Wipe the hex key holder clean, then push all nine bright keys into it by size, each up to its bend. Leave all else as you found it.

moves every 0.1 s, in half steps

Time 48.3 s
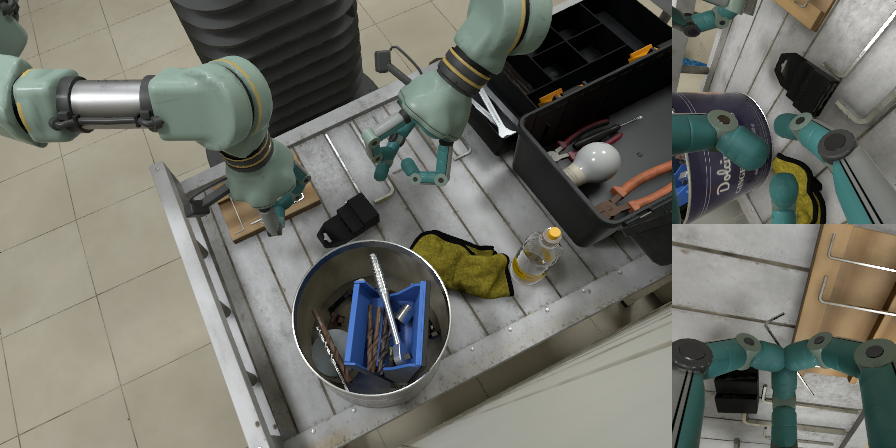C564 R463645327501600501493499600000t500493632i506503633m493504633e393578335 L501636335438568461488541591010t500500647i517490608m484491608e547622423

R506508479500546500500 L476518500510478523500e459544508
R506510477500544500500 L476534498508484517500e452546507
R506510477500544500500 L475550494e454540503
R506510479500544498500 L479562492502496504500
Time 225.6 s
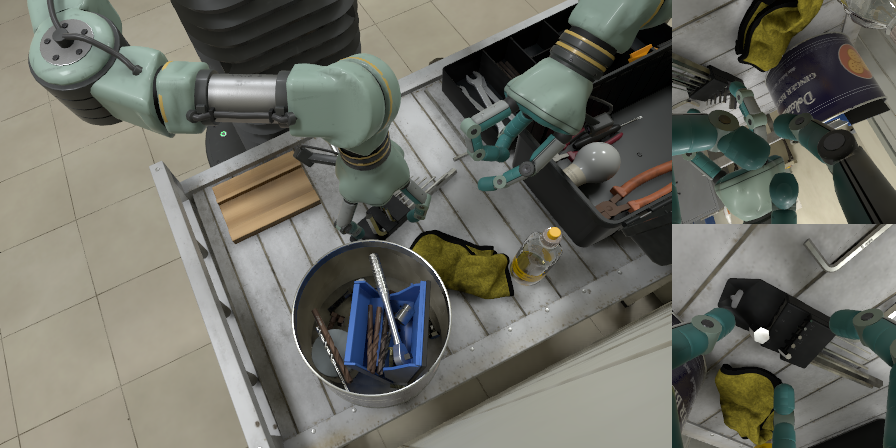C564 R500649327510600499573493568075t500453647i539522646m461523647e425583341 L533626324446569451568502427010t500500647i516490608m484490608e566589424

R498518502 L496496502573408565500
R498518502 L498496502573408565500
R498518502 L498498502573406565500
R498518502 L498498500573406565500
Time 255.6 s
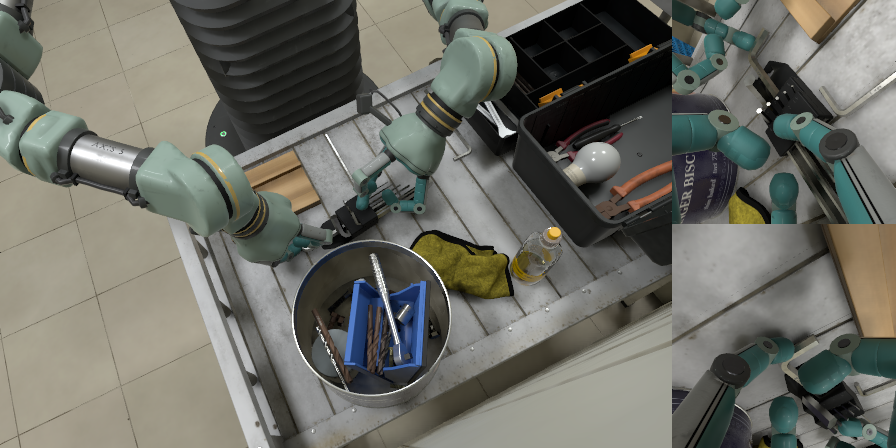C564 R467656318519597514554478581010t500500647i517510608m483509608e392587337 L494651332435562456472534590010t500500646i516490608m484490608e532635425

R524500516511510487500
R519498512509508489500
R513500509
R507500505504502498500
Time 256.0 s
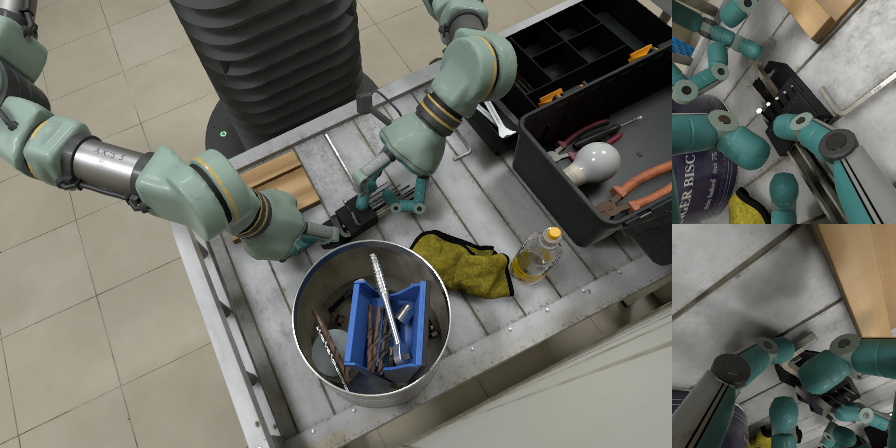C564 R470656320525595518556471577010t500500647i517510608m483509608e392589337 L494651332435562456472534590010t500500646i516490608m484490608e533635425

Lt500522509
hold
hold
R492498503498498502500
R482498506496496504500
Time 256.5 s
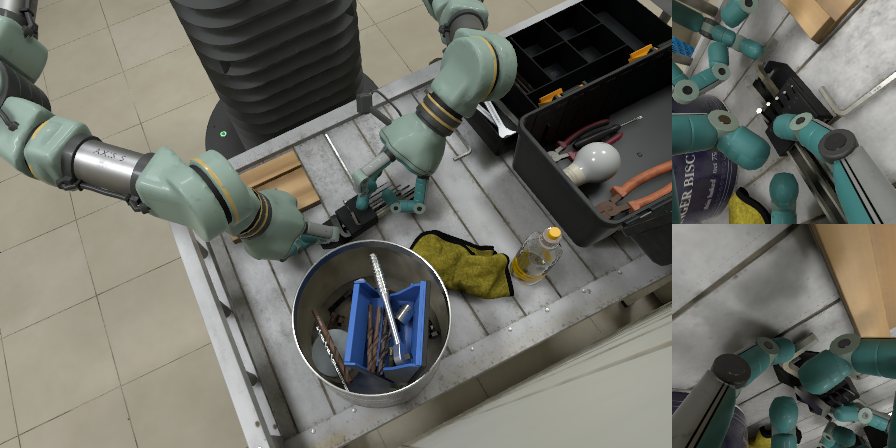C564 R470656320525595518556471577010t500501646i517510608m483509608e392590337 L494651332435562456472534590010t500500646i516490608m484490608e533635425

R477498512t500502499 Lt500521509
R480498518t500499500
R492498517500500500500
R503500514502502498500t500498501 Lt500522509
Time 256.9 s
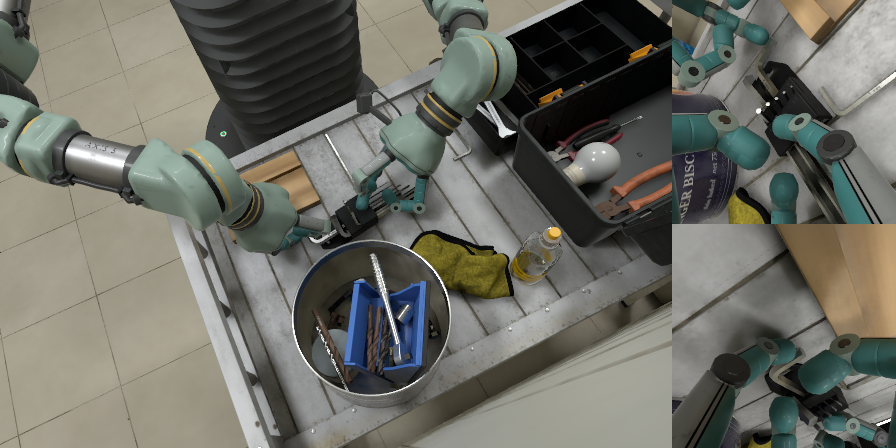C564 R467656322523596517556472578010t500501646i517510608m483509608e389589337 L494651332435562456472534590010t500499646i516490608m484490608e532635425

R515498513505504493500
R522498516507508491500
R526496517509508489500
R530496521511508489500
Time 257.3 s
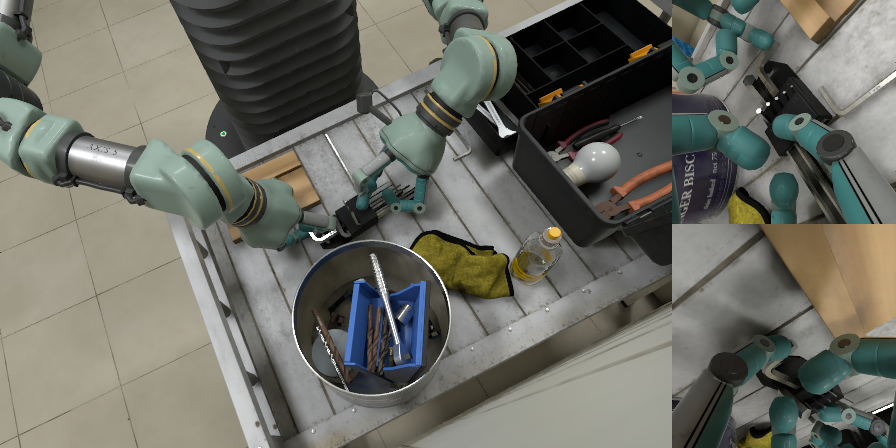C564 R470656324529594520558466574012t500496648i517510608m483509608e388591338 L494651332435562456472534590010t500499646i516490608m484490608e533635425

R536496522511508489500t500503499
R541498526511508489500
R543498526507506489500t500507497 Lt500523509
R541496524505504491500t500509496
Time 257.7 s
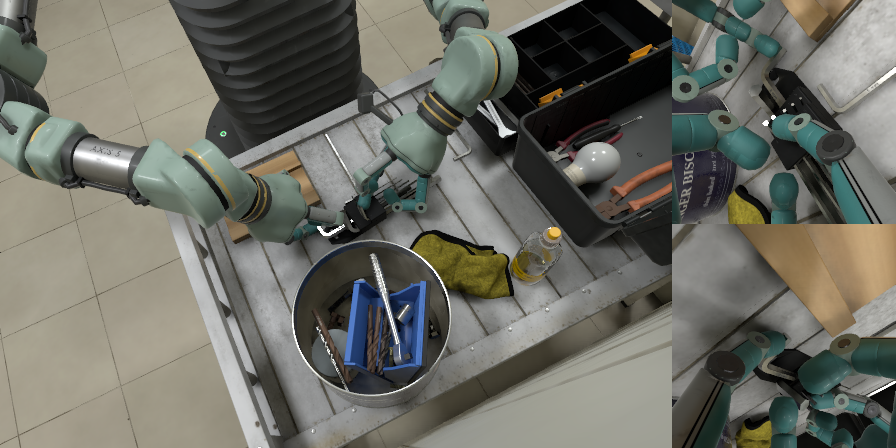C564 R474655327534591523560460569015t500492650i517510608m483509608e389593338 L495651332435562456472534590010t500499646i516490608m484490608e533635425

R536490516503500494500
R533484509t500511495
R518480494t500510495
R513474487
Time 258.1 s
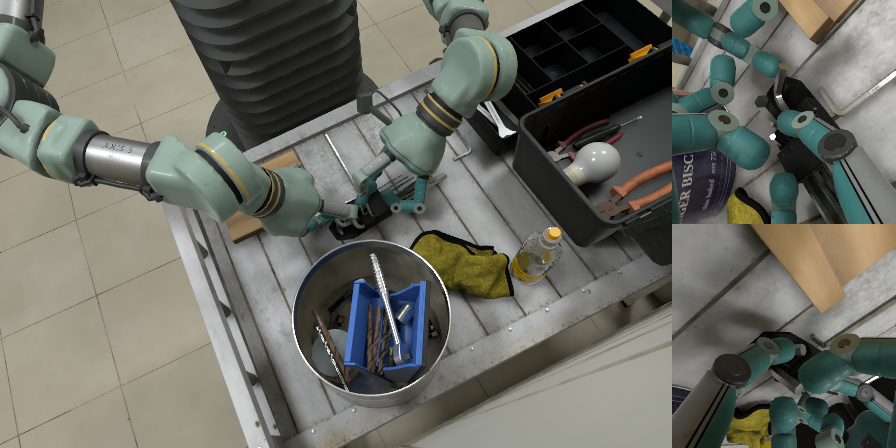C564 R479652328536590524559458569011t500502646i517510608m483509608e392593338 L494651332435562457473534590012t500503649i516490608m484490608e533635425

R509480487t500506496
R505486489t500502499 Lt500518506
R495492490t500496502
R489496489t500494503 Lt500517506
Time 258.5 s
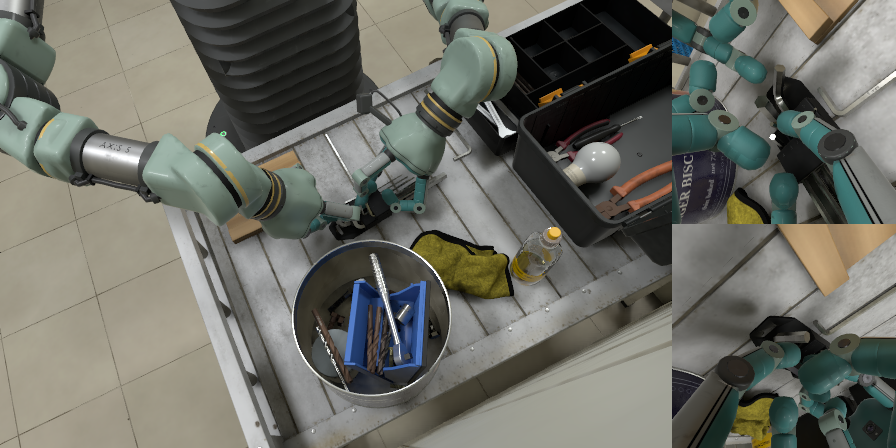C564 R480650326536590524559458569012t500504645i517510608m483509608e393592338 L494651332435562457473534590012t500503649i516490608m484490608e533635425

R491510487
R499520490 Lt500516505
R506518497t500499501
R510508503 Lt500515505
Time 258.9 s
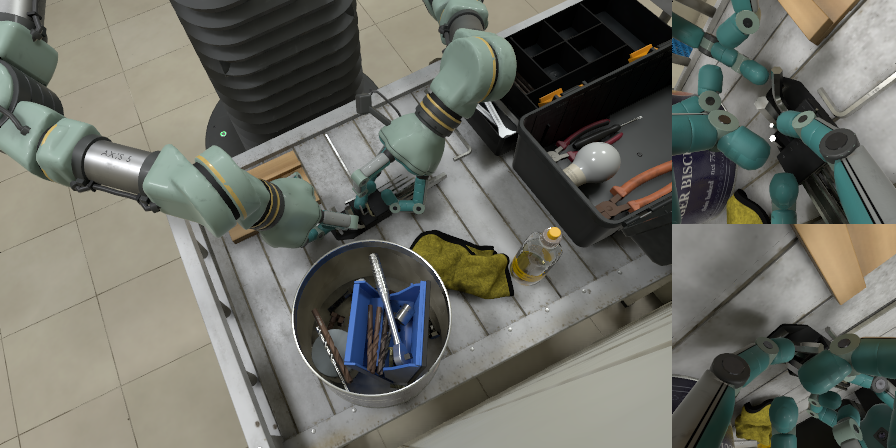C564 R479653324536590524559457569010t500500647i517510608m483509608e394593338 L494651332435562457473533590011t500503648i516490608m484490608e533635425

R513500507 Lt500514505
R513500509 Lt500513505
hold
Lt500513505
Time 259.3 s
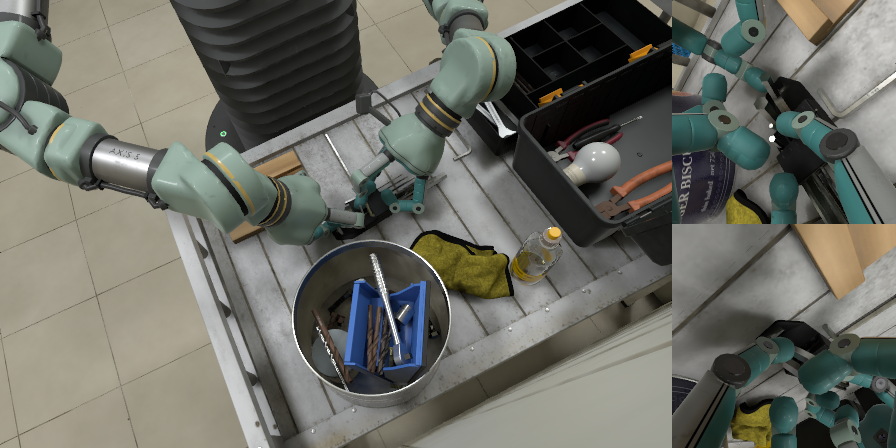C564 R481653325536590524559458569010t500500647i517510608m483509608e395593338 L493651332435562457473533590011t500502648i516490608m484490608e532635425

Lt500512505
hold
Lt500511505
hold
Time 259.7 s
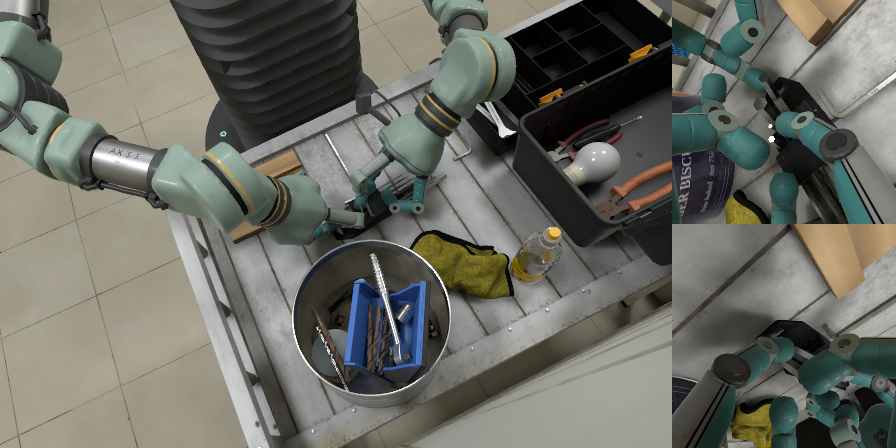C564 R481653325536590524559458569010t500500647i517510608m483509608e395593338 L493651333435562457473533590011t500502647i516490608m484490608e532635425

R500498502 Lt500511505
hold
Lt500511504
Lt500510504
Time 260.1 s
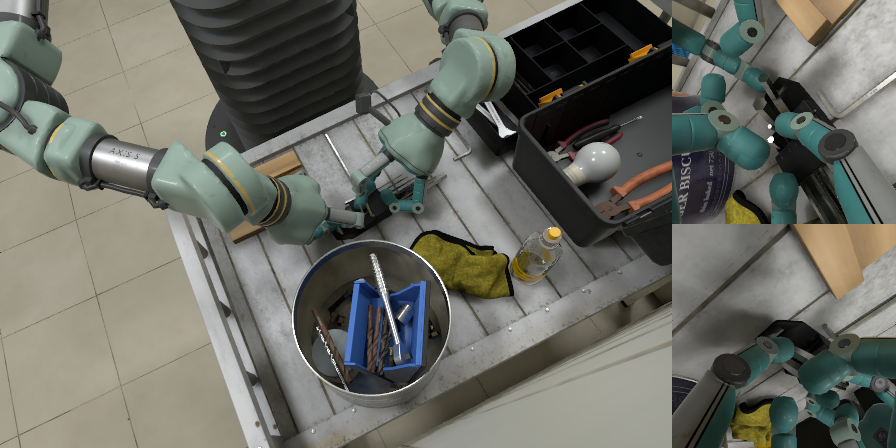C564 R481653325536590524559458569010t500500647i517510608m483509608e395593338 L493652333435562457473533590010t500501647i516490608m484490608e532635425

hold
hold
hold
Rt500501499
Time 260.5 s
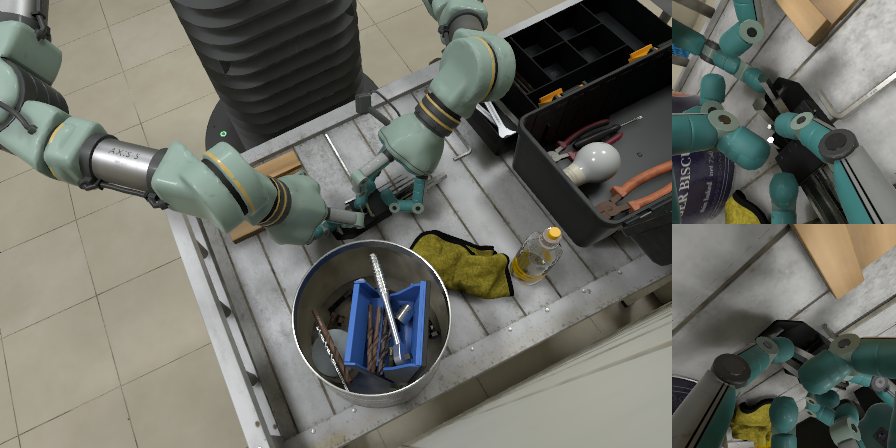C564 R481653325536590524559458569010t500500647i517510608m483509608e395593338 L493652333435562457473533590010t500501647i516490608m484490608e532635425

Lt500510505
hold
Lt500509504
hold
